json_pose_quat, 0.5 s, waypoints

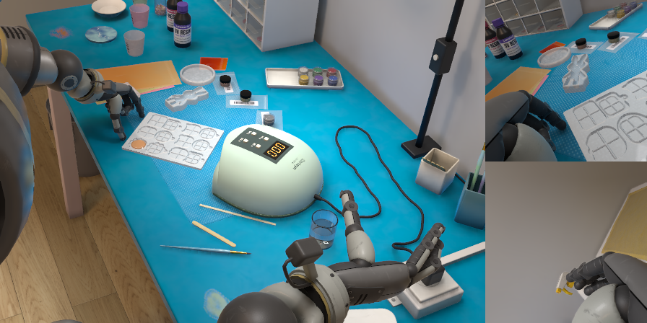R 532 -78 340, 51 85 13, 85 -48 -24, 81, tips 13 -10 103, 18 89 104, 3 90 105, -11 90 102, -24 88 86. L 345 570 11, 31 -22 -93, -58 -81 0, 45, tips 12 1 104, 13 -79 105, 5 -36 63, -8 -34 55, -18 -33 50. Camera 222 -511 824, 24 73 -64, 96 -27 6
{"right": {"position": [0.532, -0.078, 0.340], "rotation": [0.444, -0.611, -0.254, -0.604], "gripper": 0.081, "thumb": [0.013, -0.010, 0.103], "index": [0.018, 0.089, 0.104], "middle": [0.003, 0.090, 0.105], "ring": [-0.011, 0.090, 0.102], "little": [-0.024, 0.088, 0.086]}, "left": {"position": [0.345, 0.570, 0.011], "rotation": [0.058, 0.934, -0.300, 0.184], "gripper": 0.045, "thumb": [0.012, 0.001, 0.104], "index": [0.013, -0.079, 0.105], "middle": [0.005, -0.036, 0.063], "ring": [-0.008, -0.034, 0.055], "little": [-0.018, -0.033, 0.050]}}

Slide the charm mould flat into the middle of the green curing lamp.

{"left": {"position": [0.383, 0.555, 0.011], "rotation": [0.068, 0.915, -0.354, 0.181], "thumb": [0.012, 0.000, 0.104]}}
